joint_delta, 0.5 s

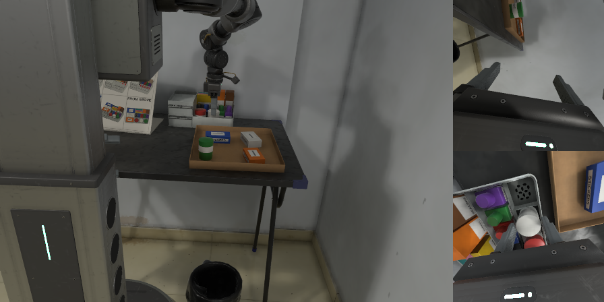R joints 85 22 -120 58 -61 12 43, 628 -305 795, 0 -1 -100, -100 6 0, 53. L joints 9 28 -122 118 46 0 -114, 81 -57 826, 30 -95 -9, -30 -18 94, 110. Torso joints 746. Base. Camera -674 -302 1193, 91 -5 -41, -2 -100 6

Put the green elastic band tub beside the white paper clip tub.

R539531521577465482527502 L500500500500500500499500 B500500500
